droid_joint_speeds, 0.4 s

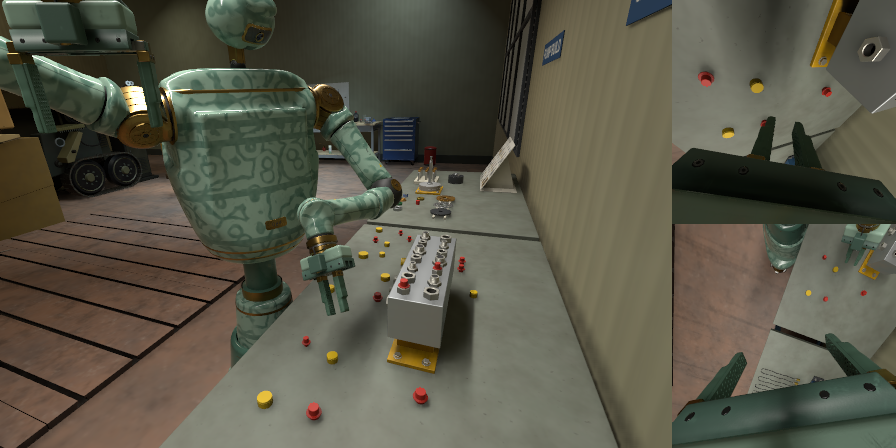R joints 142 59 -114 102 -110 131 -161, 383 -333 1383, 0 0 -100, 42 91 0, 110. L joints 40 19 -79 109 36 -96 44, 405 -8 984, 58 -19 -79, 78 43 46, 25. Torso joints 492. Base. Camera 901 -367 1395, -76 56 -34, 60 80 -4

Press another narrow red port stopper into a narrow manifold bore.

[0.00, -0.01, 0.00, 0.00, 0.00, 0.00, 0.00, 0.00, -0.14, -0.17, 0.12, -0.15, 0.47, 0.10, 0.06, 0.78, -0.001, 0.000, 0.000, 0.000]
